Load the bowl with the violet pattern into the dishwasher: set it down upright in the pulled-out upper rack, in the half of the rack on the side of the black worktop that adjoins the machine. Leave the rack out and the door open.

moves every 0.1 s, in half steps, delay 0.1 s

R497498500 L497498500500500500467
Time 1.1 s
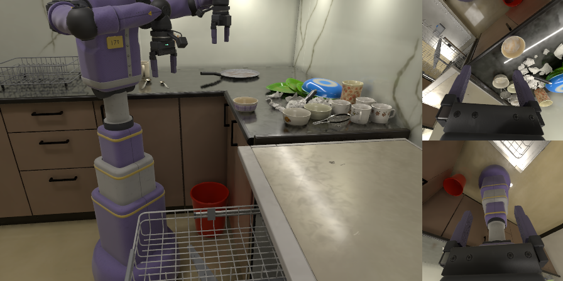C525 R462555494500600500436500423068e415514464 L509539568500600500564500577068e479506614

L499508504500502500500
L503526508501506499500
L509550514501514496500
R494500500 L516574521501524493500
L519584524503530491500
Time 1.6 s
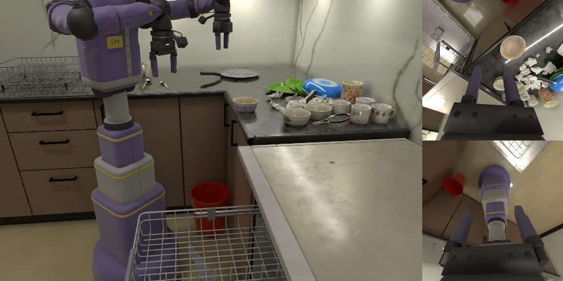C525 R462555494500600500436500423068e415514464 L511548570502600501570498572035e478508615

L519582524504534490500
L516576521505536489500
L514568517504536490500
L513564515504536490500
L512564514504536490500
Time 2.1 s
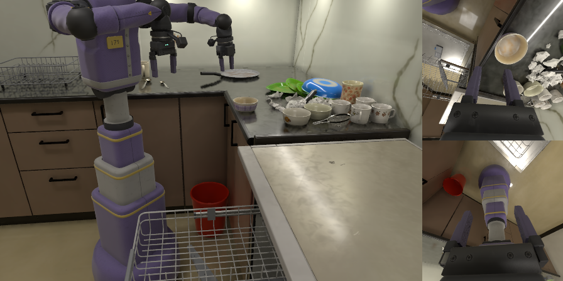C525 R462555494500600500436500423068e415514464 L517570576510599502589490545035e476513618

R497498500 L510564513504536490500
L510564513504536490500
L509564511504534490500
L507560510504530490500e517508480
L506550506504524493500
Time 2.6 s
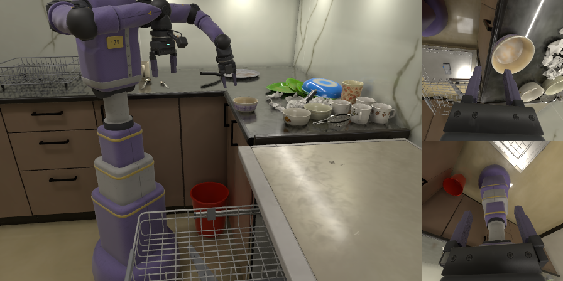C525 R462555494500600500436500423068e415514464 L520588580520598502597480513035e478514616

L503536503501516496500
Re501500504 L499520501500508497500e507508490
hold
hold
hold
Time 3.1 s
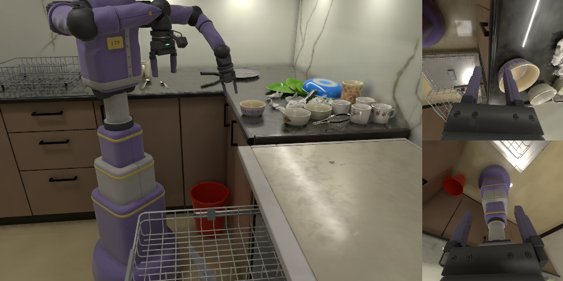C525 R462555494500600500436500423068e415514464 L521596580522597501597478503035e480516614

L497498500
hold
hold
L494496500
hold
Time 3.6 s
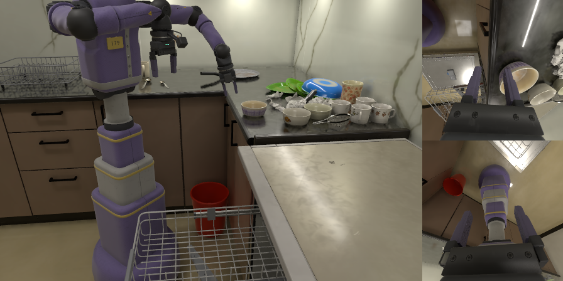C525 R462555494500600500436500423068e415514464 L521596580522597501597478503035e480516614

hold
L497496497500502500500
L503496489500506500500
L510494481500512500500
L516494474500524500500
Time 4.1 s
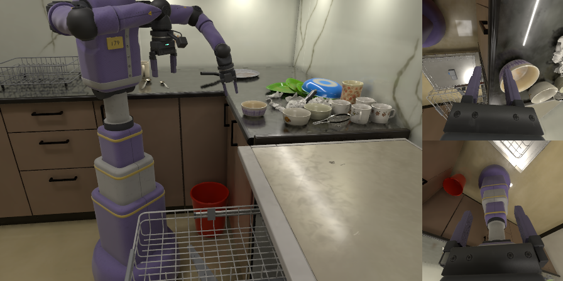C525 R462555494500600500436500423068e415514464 L522595579522598500598478500035e480516613

L522496466500532500500
L522502466500534500500
L522510468499532499500
L521528473499520499500
L521546478501508499500
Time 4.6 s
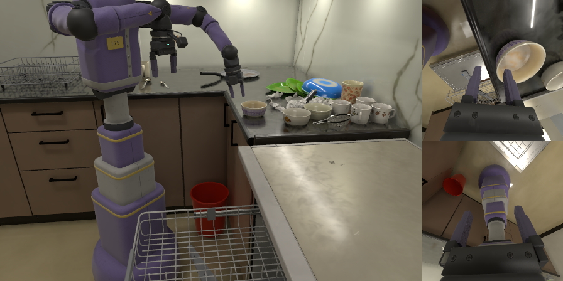C525 R462555494500600500436500423068e415514464 L529597570521598493594478473035e485517606

L515548487
L507540493
L501526499
L500514500
L499506499
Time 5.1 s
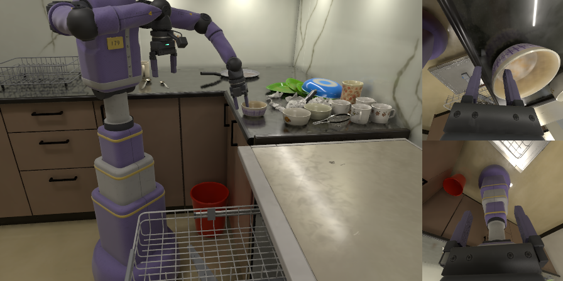C525 R462555494500600500436500423068e415514464 L533608568521598494593478471035e489523595

L496500499500500500500
hold
L494496500500500500465
hold
hold
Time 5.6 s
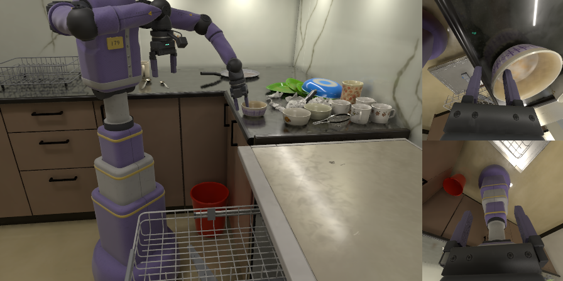C525 R462555494500600500436500423068e415514464 L533609567521598493593478471027e489524595

hold
hold
hold
L496494501
L496480501
L494462500
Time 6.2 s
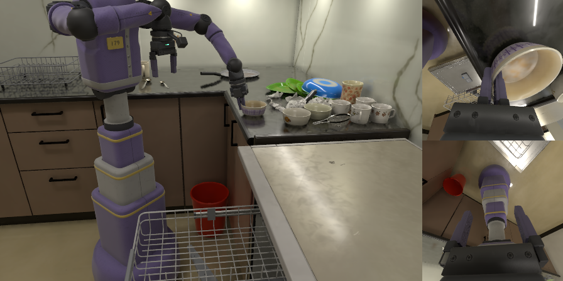C525 R462555494500600500436500423068e415514464 L533608568521598494593478471004e489524595

L496444499
L496436499
L494450500
L496468499
hold
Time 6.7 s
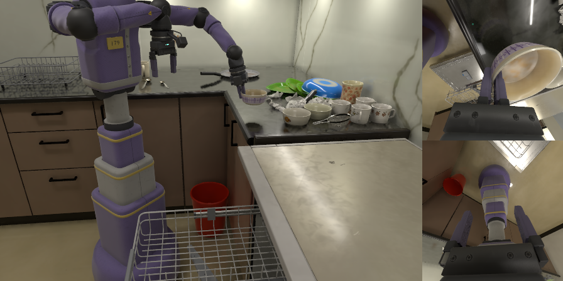C525 R462555494500600500436500423068e415514464 L533596568521598493593478471004e487517601

L497494500
hold
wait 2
R497502500 L496496499
R497504500
R494506500e501518501
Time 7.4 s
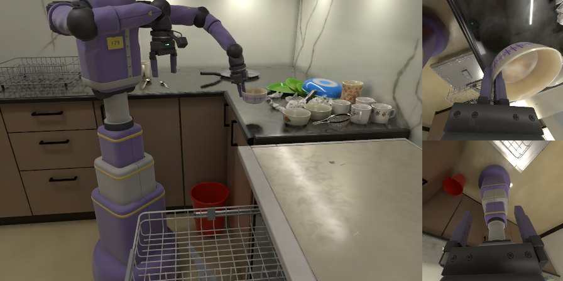C525 R462555494500600500436500423068e415514464 L533595568521598493593478471004e487517602

R494510500e504522501 L496496501e500508500
R497514500e506522503 Le500512503
R497516500e506526503 Le500514503
R497520500e504528501 Le500514503
R496524499e504530501 L496496499e499518504
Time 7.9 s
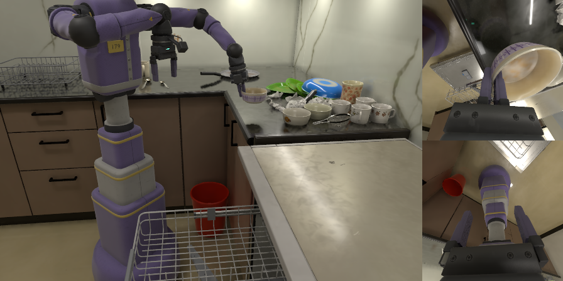C525 R462558494500600500436500423068e415519464 L533594568521598493593478471004e487519604

R496524499e504534501 Le497522506
R496528501e506536503 Le497522506
R496532501e507540501 L497496500e497524506
R497532500e506542500 Le497528506
R497534500e506544500 Le497532506
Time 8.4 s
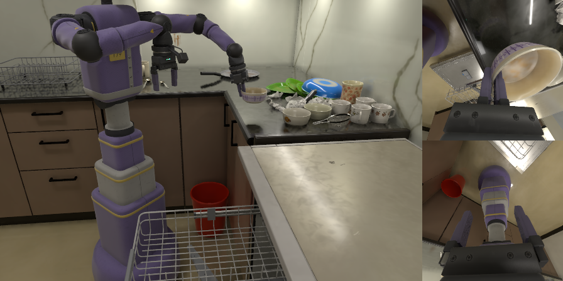C525 R462567494500600500436500423068e416529463 L533594567521598493593478471004e485525607

R496536501e506544500 Le497532506
R494538500e506546500 Le497534506
R496540499e506548500 Le499534504
R497542500e507550501 Le500534503
R497542500e507550501 Le501534501
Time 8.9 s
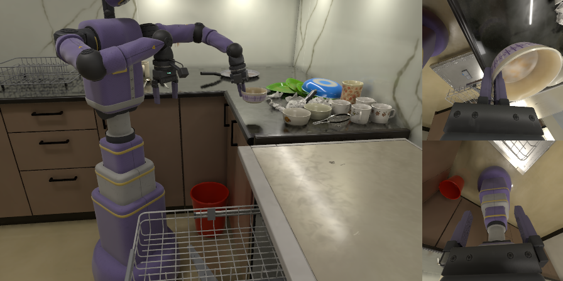C525 R462577494500600500436500423068e417542463 L533594568521598493593478471004e484534610

R497544500e506548500 Le501534501
R497544500e506548500 Le501534499
R496544501e506550500 Le501534499
R496542501e506548500 Le503534497
R497538500e506544500 Le503534497
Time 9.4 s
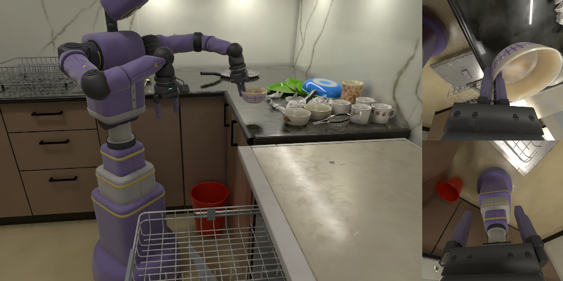C525 R462590494500600500436500423068e418555462 L533594567521598493593478471004e483544611

R496534499e507542498 Le504532496
R496538499e507544498 Le506534494
R497540500e507546498 Le506536494
R497538500e508546500 Le507534493
R497538500e507548498 Le507532493
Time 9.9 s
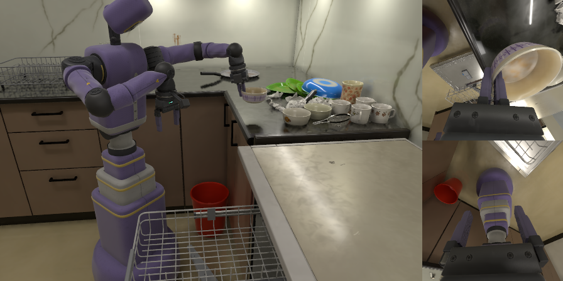C525 R462601494500600500436500423068e419568461 L533594567521598493593478471004e483554611

R497538500e507548498 Le508534491
R497536500e507546498 Le508534491
R497534500e507542498 Le510530490
R496532501e507540498 Le510528490
R496530501e508540497 Le510528490
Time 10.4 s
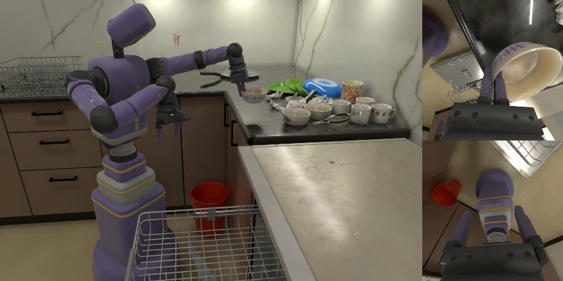C525 R462612494500600500436500423068e420581461 L533594568521598493593478471004e485563610

R497526500e510538498 Le508526489
R497524500e507532498 L497500500e508522491
R497522500e506526500 Le508516491
R497518500e504524501 Le507512493
R497514500e504522501 Le505510491
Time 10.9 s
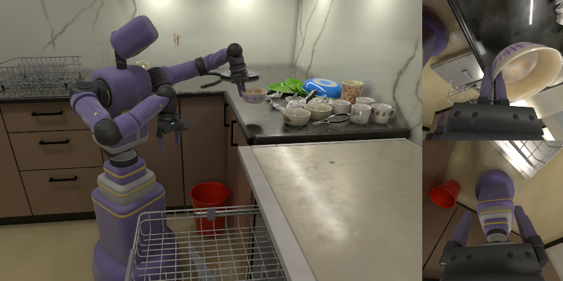C525 R462619494500600500436500423068e422590460 L533594568521598493593478471004e486570608

R496512499e503518500
R497510500e503514500
R496506501e503510503
hold
R497500500
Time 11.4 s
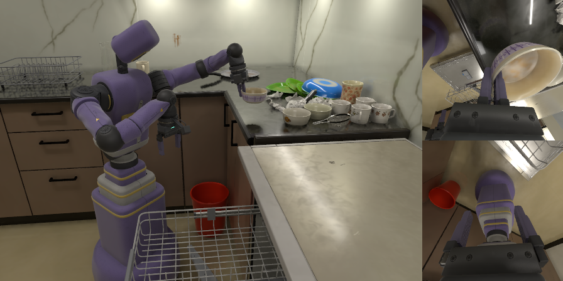C525 R462622494500600500436500423068e422594460 L533594567521598493593478471004e487572607

hold
hold
R497494500500500500467 L486498489499506499500
R499488499e503484497 L476498476499514499500
R497480497501498499500e501470493 L464496465500524500500
R499472496e500464492 L458496457500530500500
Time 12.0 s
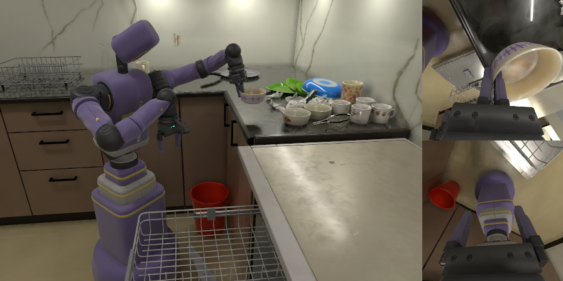C525 R462620494500600500436500423058e422591459 L530594564521597491591478464004e487572607

R500462494501498499500e503458494 L458498457500534500500
R501454496501498499500e501452496 L460498458500536500500
R501450496503496497500e501450499 L462496461499536499500
R501448496504496499500e500454500 L463496464499536499500
R503446494504494499500e500454503 L464496465500538500500
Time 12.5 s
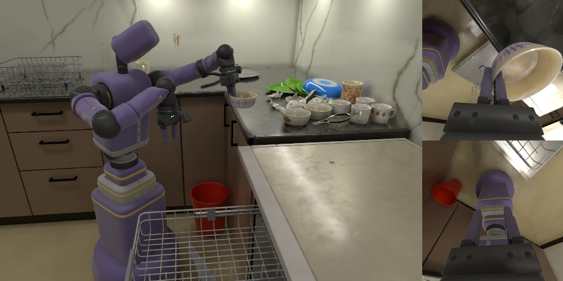C525 R463610493501600501438502421035e422580458 L520594554518597486576477439004e488572605

R504446496503494497500e497454503 L467496465500538500500
R504448496504494496500e494454503 L468498467500536500500
R504448496506492497500e493456504 L468496469500536500500e505492491
R503448497506492497500e493456507 L468496469499536499500
R504448499507490496500e496460510 L468498469500534500500
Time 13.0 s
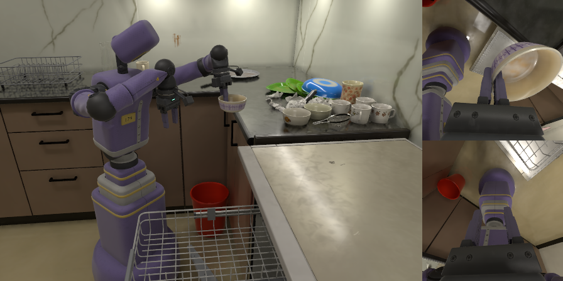C525 R465595491503600506443507418035e420567458 L512594544512598481550478416004e490569602

R508448500508488494500e497466511 L467498468500536500500
R510450501508488494500e500468514 L468496469500536500500
R509458503508488494500e503472514 L468496469499536501500
R509468505508488494500e506484511 L465496470497536500500
R510478507506488494500e506494508 L465496470499536499500
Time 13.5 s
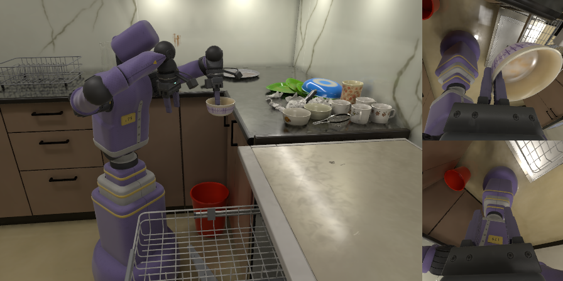C525 R468582491506599514453515413035e419557461 L504594536504598479519478404004e492567598

R509488508506490494500 L465496467500536500500
R506496508506492497500 L464498465500534500500
R504502507504494499500 L463498464500534500500
R504504507503496497500 L461496463499534501500
R502504507 L461496463499530501500
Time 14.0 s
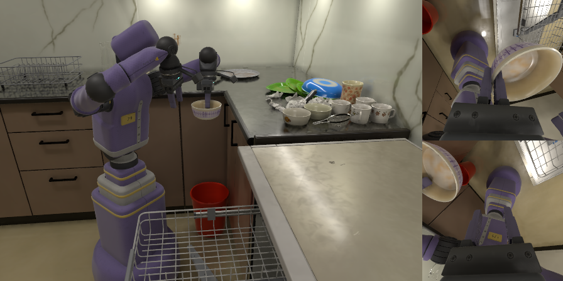C525 R471579493508598520461521410035e420556463 L495593526497598479485478403004e495564590

L465496467499526499500
L468496472499520499500
L476496479499514501500
L481498485499510501500
hold
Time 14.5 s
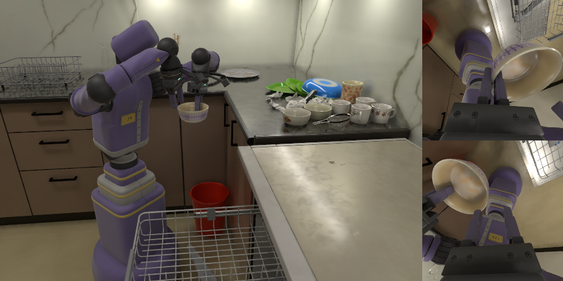C525 R471579494509597520462522410035e421557463 L486593518492598479464478409004e496562581

L496498499
hold
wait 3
R493498499
hold
hold
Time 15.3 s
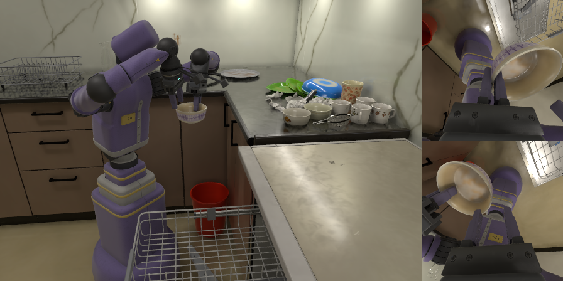C525 R471579494509597520462522410035e421557463 L485593517492597479462477410004e496562580

hold
R507510501
R516522501
R517534503500498500500
R514542505
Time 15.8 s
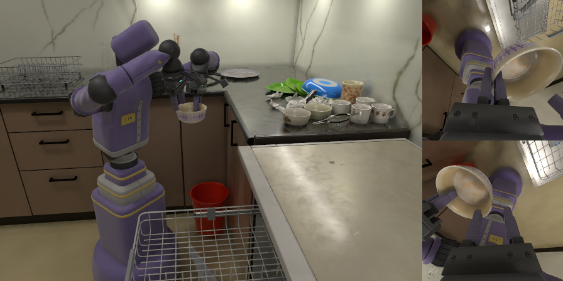C525 R473582494509597521462522410035e422558463 L485593517492597479462477410004e496562580

R507542507
R502534507
R500522506
R499512504
R496506501
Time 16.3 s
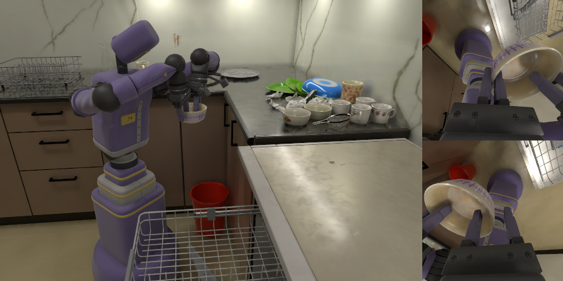C525 R476592496509598520463522410035e424563462 L485593517492597479462477410004e496562580

hold
hold
R497498500500500500465
hold
hold
hold
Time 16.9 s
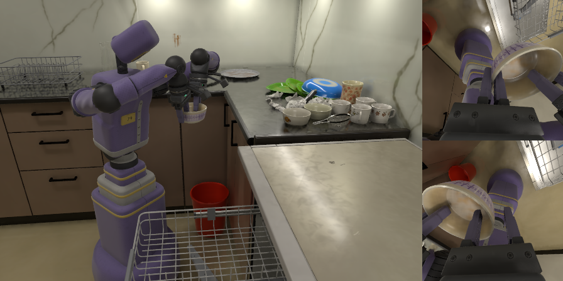C525 R476593496508598520463522410030e424563462 L485593517492597479462477410004e496562580

hold
hold
hold
hold
L497498500500502500524
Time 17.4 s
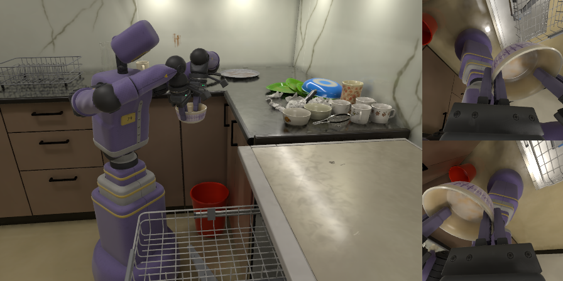C525 R476593496508598520462522410004e424563462 L485593517492597479463478410004e496561580

hold
R496498501501496499500
hold
hold
hold
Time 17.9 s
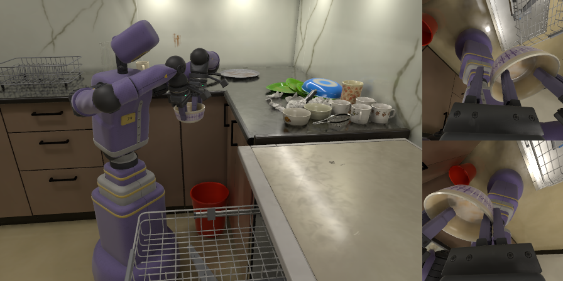C525 R476593496508597521463522410003e424563462 L485593517492597479462478410028e496561580

L499486501
L500462508
R494498492500504500500 L502438516e490474502
R491496475500508500500 L505422521
R486494454500516500500 L509424534500500500540
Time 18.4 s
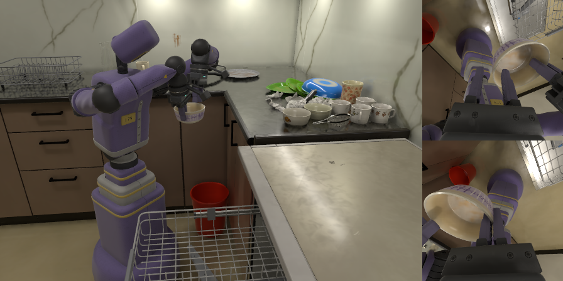C525 R476593495509598520461522411003e424563462 L486583519492597479462478410028e495558581

R485498432500526500500 L515438551
R484504424500532500500 L518456556
R484510427500534500500 L518474551
R485514432500536500500 L511488535
R485518435500536500500e469508484 L503496517
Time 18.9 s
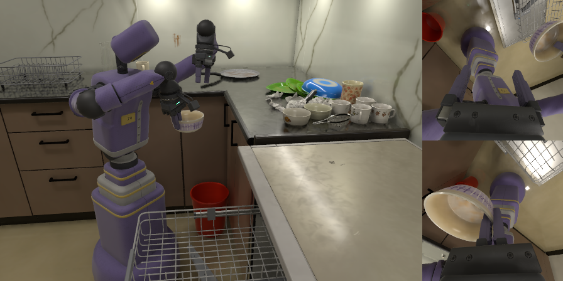C525 R472594476514597518439522424003e415565456 L491570532492597479462477410068e493556587

R486524439500536500500
R489528442500536497500
R488534446499534499500
R488538449500534500500
R489542454500536500500
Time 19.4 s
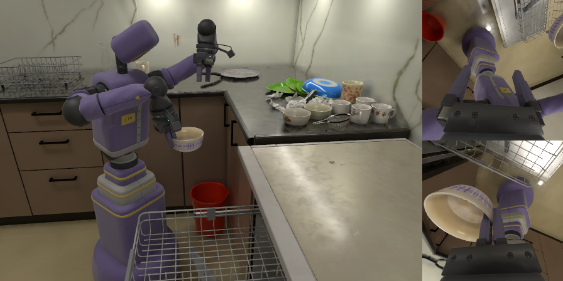C525 R470602460519597512417522449003e406569451 L492570533492597479462477410068e492557588

R489548456500536500500 L497498500
R489554459500534500500
R489558459499534499500
R491566461500536497500
R492576465501536499500
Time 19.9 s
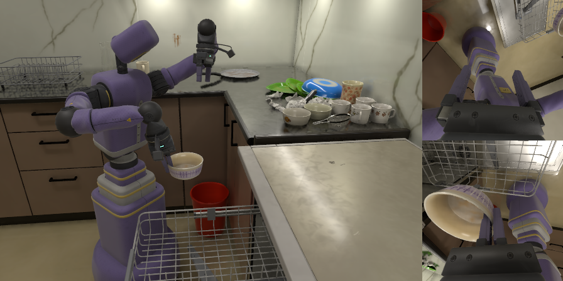C525 R468618447522597505405522480003e401576449 L492570533492597479462477410068e492557588

R491584469500534500500e500530500
R491590472499532499500
R492594476499528499500
R495596482500524500500
R496598487500518500500
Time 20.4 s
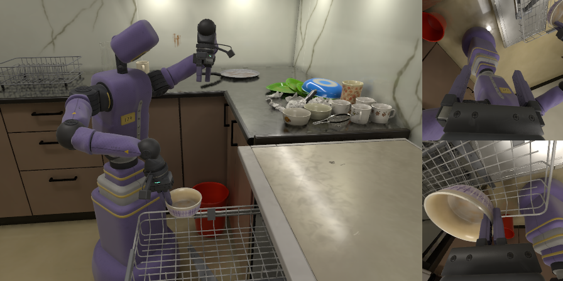C525 R466643439522598498403522510003e400586449 L492570533492597479462477410068e492556588

R497598492500510497500
R497592497
R499582499499500499500
R499568501e530534521
R499554501e527528518
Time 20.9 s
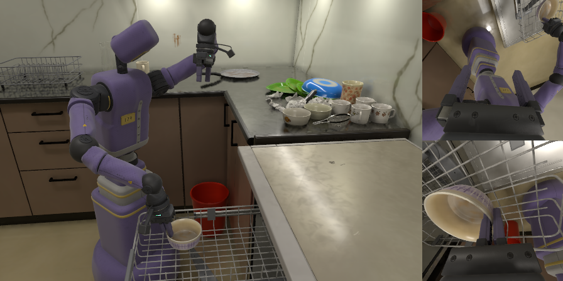C525 R466669436522598497404522517003e405599453 L492570533492597479462477410068e492556588

R499540501
R499526504
R499512504
hold
hold
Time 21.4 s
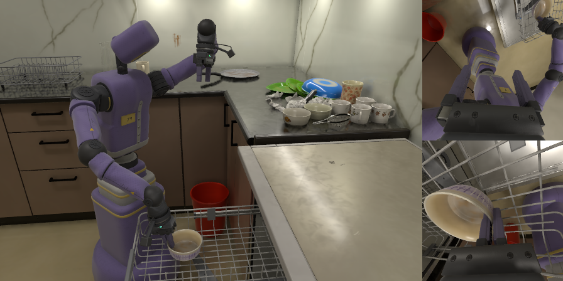C525 R466678436522597497404522517003e409604456 L492570533492597479462477410068e492557588

hold
hold
hold
R499494504
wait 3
R497500503
R497504503
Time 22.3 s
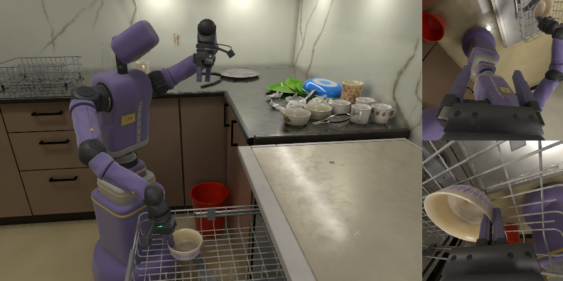C525 R466678437522597497404522517003e409604456 L492570533492597479462477410068e492557588

R499506501
R499506501
R497508503
R496508501
R497508503
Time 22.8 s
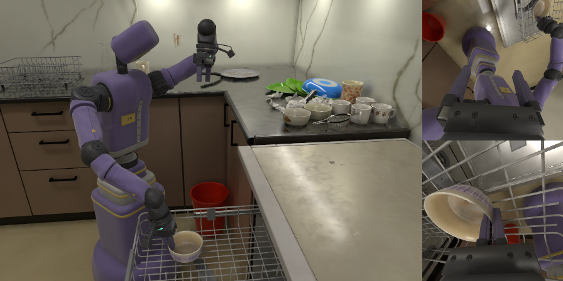C525 R466680437522597497404522517003e410606458 L492570533492597479462477410068e492557588

R497496503
hold
hold
hold
hold
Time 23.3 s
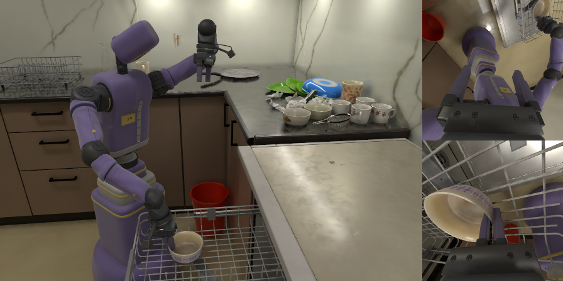C525 R466680437522597497404522517003e410606458 L492570533492597479462477410068e492557588

hold
R496498501500500500526
hold
hold
R497496503
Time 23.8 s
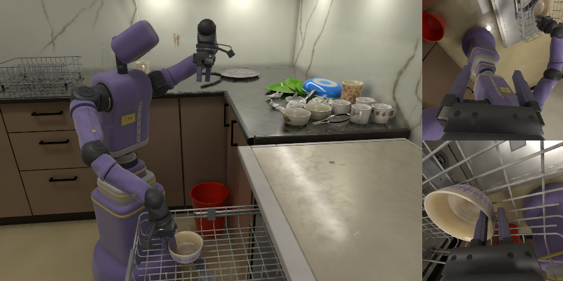C525 R466680437522598497404522517023e410606458 L492570533492597479462477410068e492557588

hold
hold
R496490501
R494468503
R490442504
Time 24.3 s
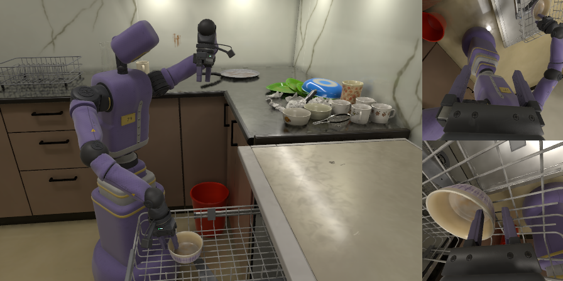C525 R466679437522598497404522517029e410605457 L492570533492597479462477410068e492557588

R487420504
R486408503500500500539
R487410502
R490422502
R492446503e493472493
